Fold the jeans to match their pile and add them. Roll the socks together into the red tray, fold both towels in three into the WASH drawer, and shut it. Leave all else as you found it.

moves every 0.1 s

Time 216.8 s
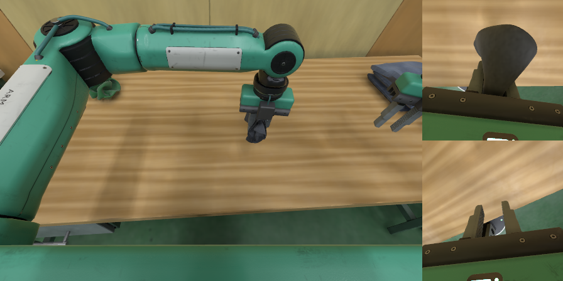C552 R612590332491600500595508471030e662553253 L532597333500600500599500487024e438544334 E500552

B501486500
B500486500
B500486500
B500486500
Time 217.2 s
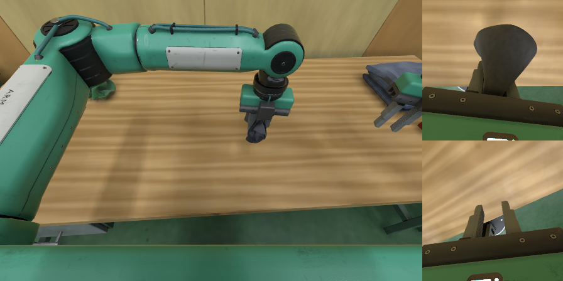C552 R612590332491600500595508471030e662553253 L532597333500600500599500487024e438544334 E500552

B500485500
B500485500
B500485500
B500485499
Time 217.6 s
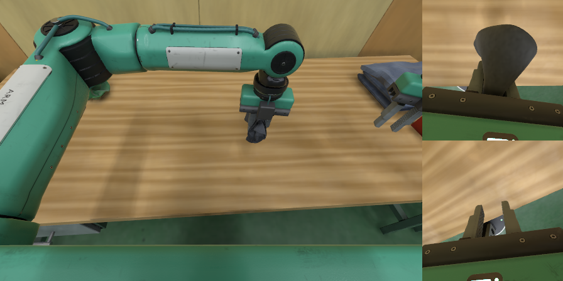C552 R612590332491600500595508471030e662553253 L532597333500600500599500487024e439544334 E500552

B500484500
B500484500
B500484500
B500484500
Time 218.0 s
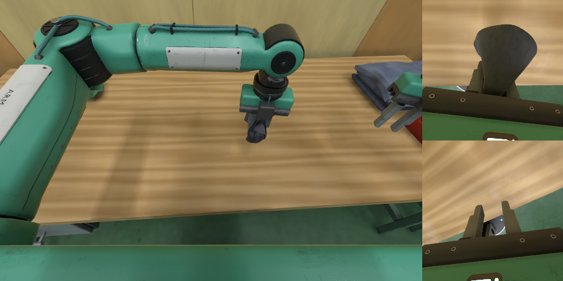C552 R612590332491600500595508471030e662553253 L532597333500600500599500487024e438544334 E500552

B500484500
B500484500
B500483500
B500483500
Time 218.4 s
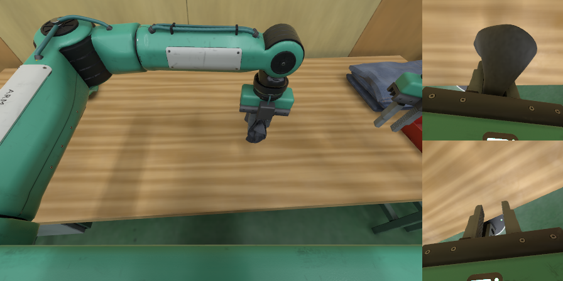C552 R612590332491600500595508471030e662553253 L532597333500600500599500487024e438544334 E500552

B500483500
B500483500
B500483500
B501483500
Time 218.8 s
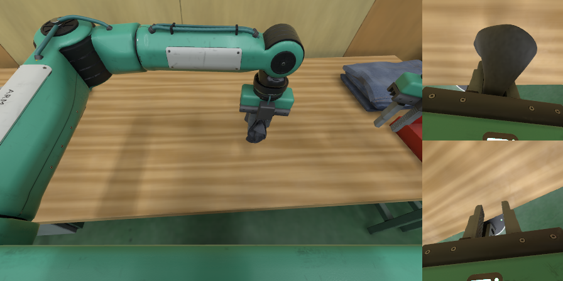C552 R612590332491600500595508471030e662553253 L532597333500600500599500487024e438544334 E500552

B501483500
B500482500
B500482500
B500482500
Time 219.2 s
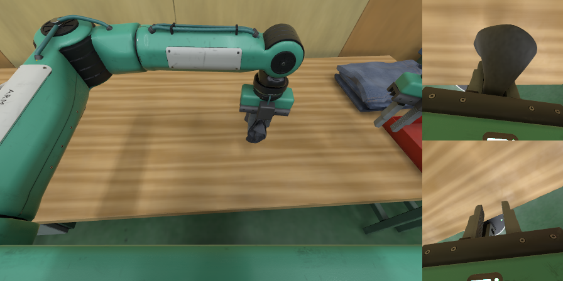C552 R612590332491600500595508471030e662553253 L532597333500600500599500487024e438544334 E500552

B500482500
B500482500
B500482500
B500482500
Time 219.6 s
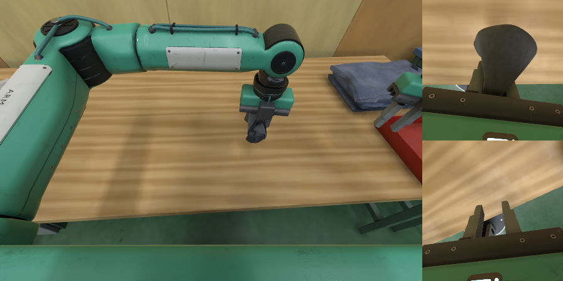C552 R612590332491600500595508471030e662553253 L532597333500600500599500487024e438544334 E500552

B500482500
B500482500
B500481500
B500481500
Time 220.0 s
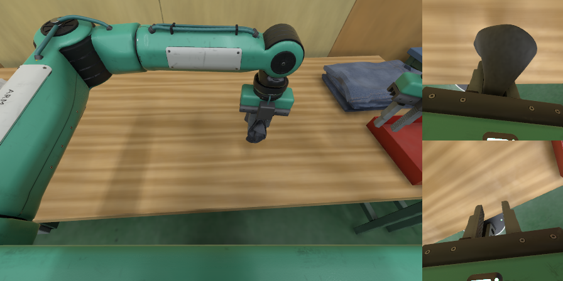C552 R612590332491600500595508471030e662553253 L532597333500600500599500487024e438544334 E500552

B500482500
B500482500
B501482500
B501481500
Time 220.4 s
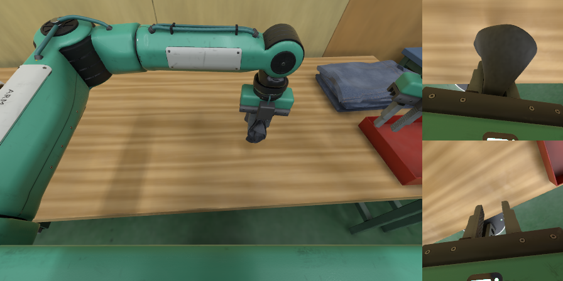C552 R612590332491600500595508471030e662553253 L532597333500600500599500487024e438544334 E500552

B500481499
B500481499
B500481500
B500481500
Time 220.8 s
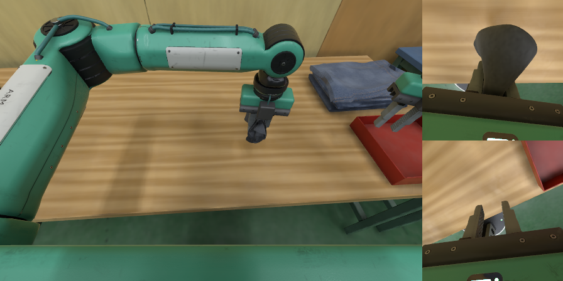C552 R612590332491600500595508471030e662553253 L532597333500600500599500487024e438544334 E500552

B500481500
B500481500
B500481500
B500482500
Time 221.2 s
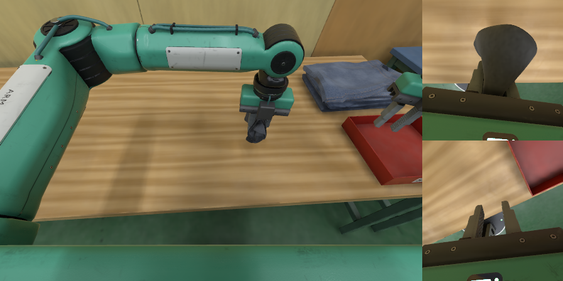C552 R612590332491600500595508471030e662553253 L532597333500600500599500487024e438544334 E500552

B500482500
B500482500
B501481500
B501481500
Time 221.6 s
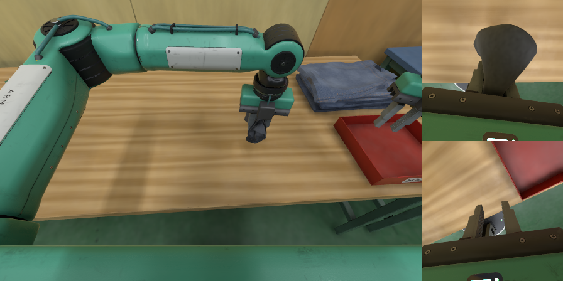C552 R612590332491600500595508471030e662553253 L532597333500600500599500487024e438544334 E500552

B500481500
B500482500
B500482500
B500482500
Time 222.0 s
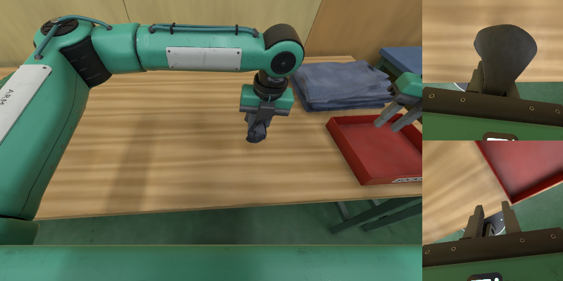C552 R612590332491600500595508471030e663553253 L532597333500600500599500487024e439544334 E500552

B500482500
B500482500
B500482500
B500482500
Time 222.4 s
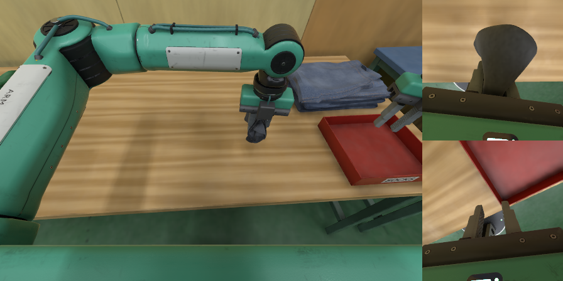C552 R612590332491600500595508471030e663553253 L532597333500600500599500487024e439544334 E500552

B500482500
B500482500
B500482500
B500483500
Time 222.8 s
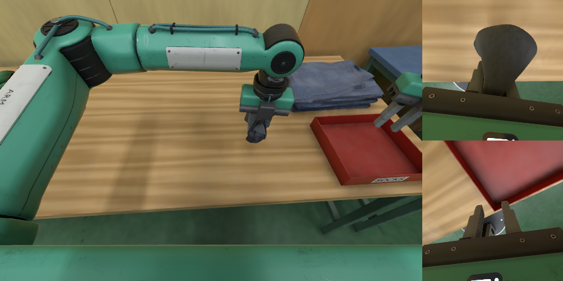C552 R612590332491600500595508471030e663553253 L532597333500600500599500487024e439544334 E500552

B500483500
B501483500
B501483500
B500483500
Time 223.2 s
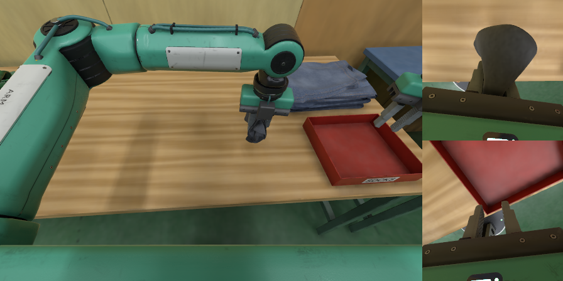C552 R612590332491600500595508471030e662553253 L532597333500600500599500487024e438544334 E500552

B500483500
B500483500
B500484500
B500484500
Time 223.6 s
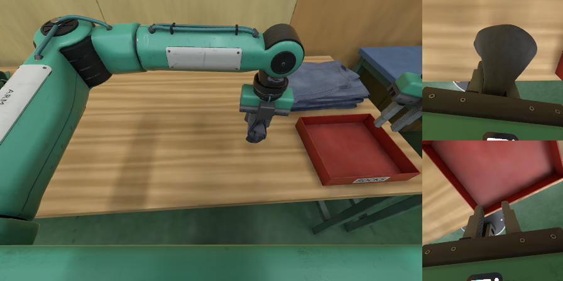C552 R612590332491600500595508471030e662553253 L532597333500600500599500487024e438544334 E500552

B500484500
B500484500
B500485500
B500485500
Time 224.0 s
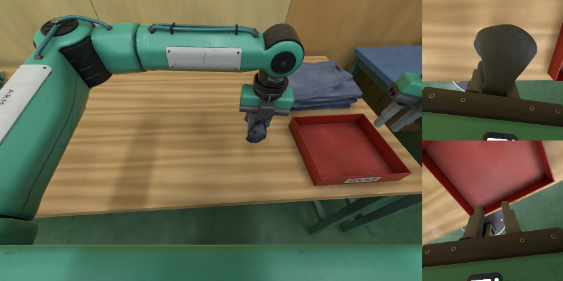C552 R612590332491600500595508471030e662553253 L532597333500600500599500487024e438544334 E500552

B500485500
B500485500
B500485500
B500485500
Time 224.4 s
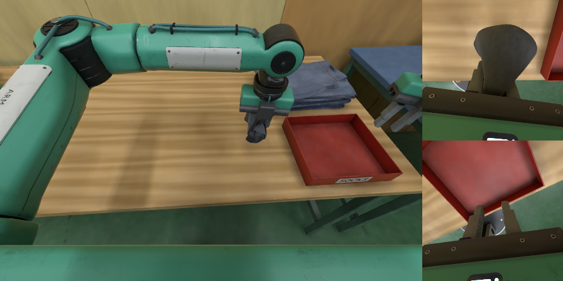C552 R612590332491600500595508471030e663553253 L532597333500600500599500487024e439544334 E500552

B500486500
B500486500
B500486500
B500487500
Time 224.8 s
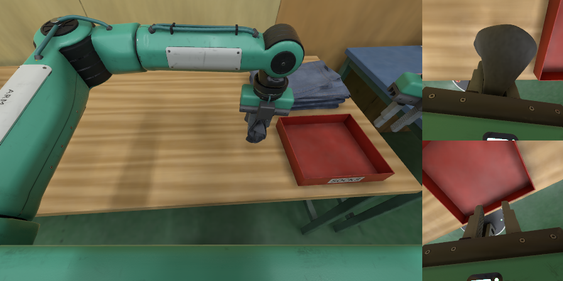C552 R612590332491600500595508471030e662553253 L532597333500600500599500487024e438544334 E500552

B500487500
B500487500
B501487500
B501488500
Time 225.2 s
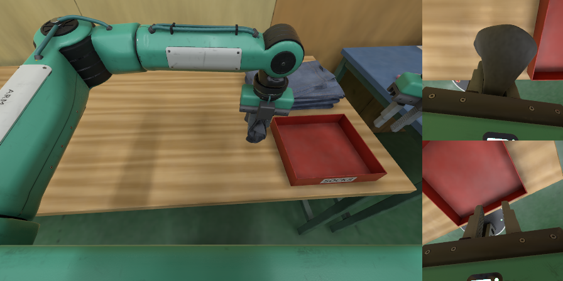C552 R612590332491600500595508471030e662553253 L532597333500600500599500487024e438544334 E500552

B500488500
B500487500
B500488500
B500489499
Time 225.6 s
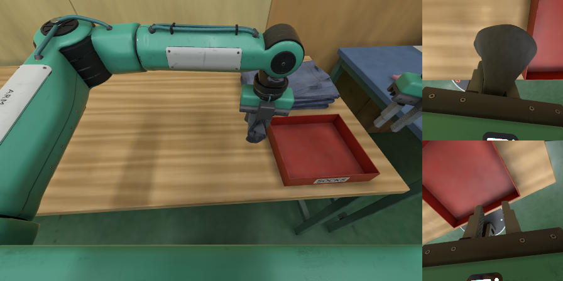C552 R612590332491600500595508471030e663553253 L532597333500600500599500487024e439544334 E500552

B500489500
B500489500
B500489500
B500490500
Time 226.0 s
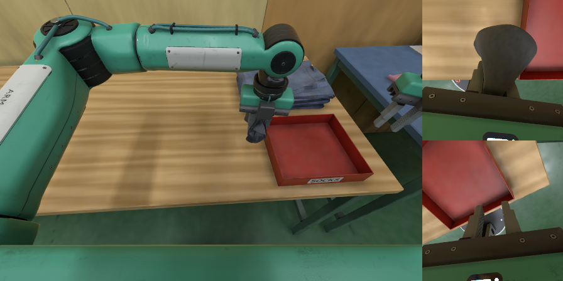C552 R612590332491600500595508471030e662553253 L532597333500600500599500487024e438544334 E500552

B500490500
B500490500
B500491500
B500491500
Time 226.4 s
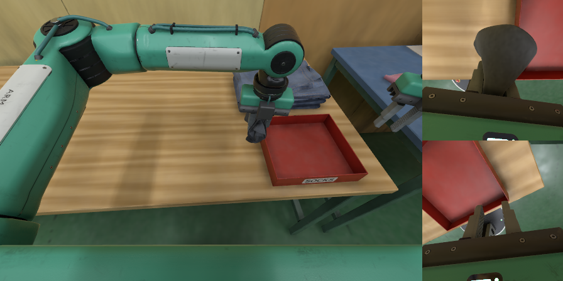C552 R612590332491600500595508471030e662553253 L532597333500600500599500487024e438544334 E500552

B500491500
B500492500
B500492500
B500492500
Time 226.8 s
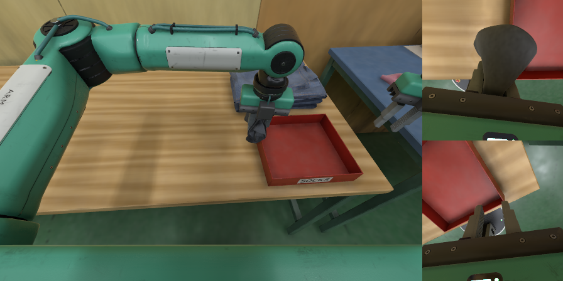C552 R612590332491600500595508471030e663553253 L532597333500600500599500487024e439544334 E500552

B500492500
B500493500
B500493500
B500494500
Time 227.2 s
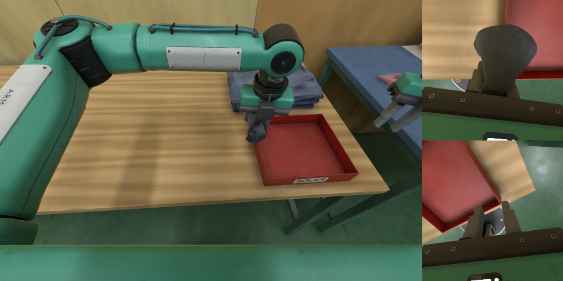C552 R612590332491600500595508471030e662553253 L532597333500600500599500487024e438544334 E500552

B500494500
B500494500
B500494500
B500495500
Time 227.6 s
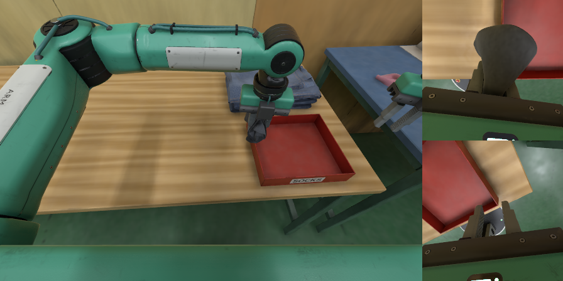C552 R612590332491600500595508471030e662553253 L532597333500600500599500487024e438544334 E500552

B500496500
B500496500
B500496500
B501496500
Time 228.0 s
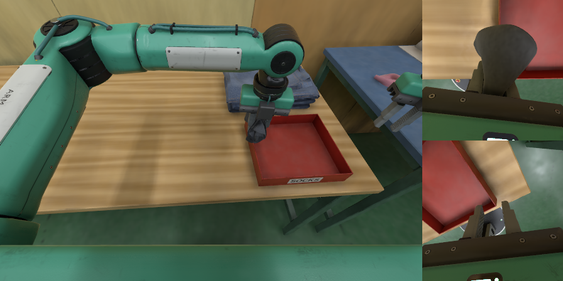C552 R612590332491600500595508471030e662553253 L532597333500600500599500487024e438544334 E500552

B501497500
B500497500
B499497500
hold
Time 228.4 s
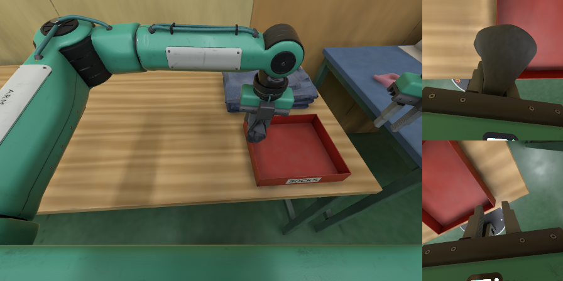C552 R612590332491600500595508471030e663553253 L532597333500600500599500487024e439544334 E500552

B500498500
hold
B500499500
hold
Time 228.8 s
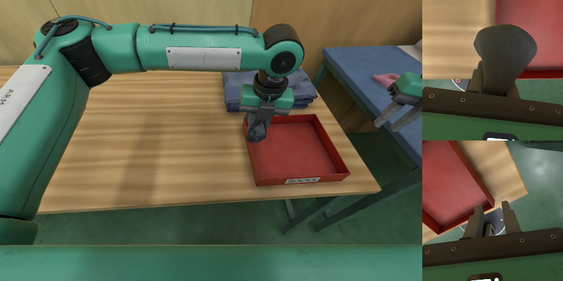C552 R612590332491600500595508471030e662553253 L532597333500600500599500487024e439544334 E500552

B500499500
hold
hold
hold
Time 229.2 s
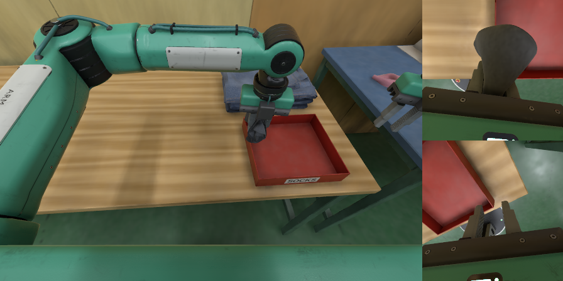C552 R612590332491600500595508471030e662553253 L532597333500600500599500487024e439544334 E500552

hold
hold
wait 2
R504498498 L506499502
R510498496 L514500505500499500500
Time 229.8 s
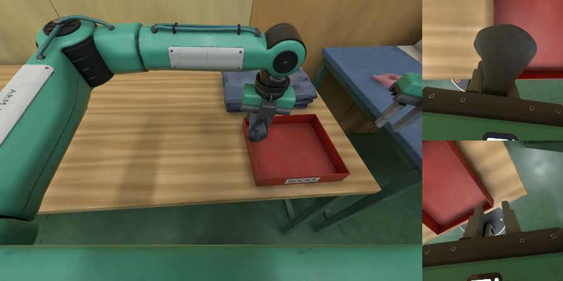C552 R613589332491600500595508471030e663553253 L534597334500600500599500487024e440544334 E500552

R515498494 L521501507
R518497493 L525502509501498500500
R520496493 L527504510501498500500
R520495493 L527506510500498499500
